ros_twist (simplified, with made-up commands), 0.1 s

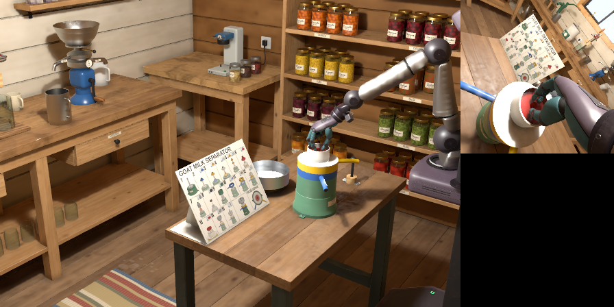R 488 257 278, 7 -2 -100, 80 59 5, 19, tips 15 30 124, 23 63 125, 6 64 126, -10 43 56, -22 42 51. Base. Camera -571 2201 1178, 57 -73 -39, -79 -61 0

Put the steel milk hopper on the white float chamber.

twist: {linear: {x: 0.005, y: -0.006, z: 0.105}, angular: {x: 0.00, y: 0.00, z: 0.00}}
gripper: {position: 0.039}
thumb: {thumb_x: 0.000, thumb_y: 0.000, thumb_z: 0.000}
index: {index_x: 0.000, index_y: 0.000, index_z: 0.000}
middle: {middle_x: 0.000, middle_y: 0.000, middle_z: 0.000}
ring: {ring_x: 0.000, ring_y: 0.017, ring_z: 0.014}
little: {little_x: -0.011, little_y: 0.017, little_z: 0.012}
cmd_vel: {linear: {x: 0.000, y: 0.000}, angular: {z: 0.00}}
